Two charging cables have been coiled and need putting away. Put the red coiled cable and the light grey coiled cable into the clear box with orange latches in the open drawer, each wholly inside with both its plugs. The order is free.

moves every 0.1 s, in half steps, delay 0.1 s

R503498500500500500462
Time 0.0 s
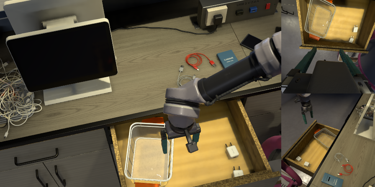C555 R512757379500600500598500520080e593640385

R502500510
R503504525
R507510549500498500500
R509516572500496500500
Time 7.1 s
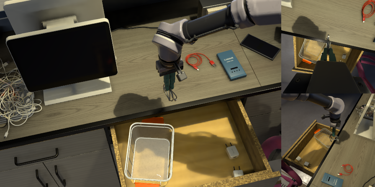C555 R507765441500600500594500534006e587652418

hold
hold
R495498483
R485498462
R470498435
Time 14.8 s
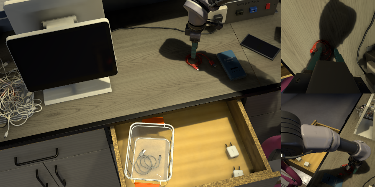C555 R535791502500600500523500597042e602669463

R501510498
R501510498
R501508498
R501508498
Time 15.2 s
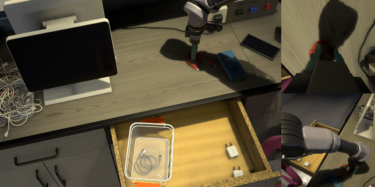C555 R535794502500600500523500597042e601671463

R501508498
R501508498
R501508498
R501510498
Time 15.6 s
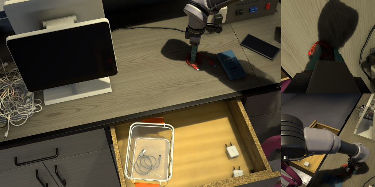C555 R535796502500600500523500597042e601672464

R501512498
R501498498
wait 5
R501498498500500500460
R501498498500500500460
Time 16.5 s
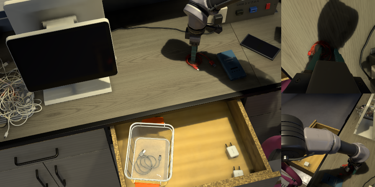C555 R535796502500600500523500597042e601672464

R501498498500500500460
R500498497500500500464
R500498497
hold
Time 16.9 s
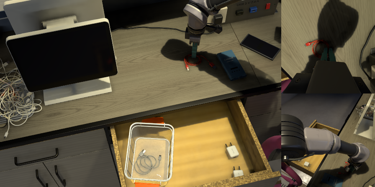C555 R535796502500600500523500597004e601672464

R501492498500502500500
R499478494500506500500
R498456490500510500500
R493434484500516500500
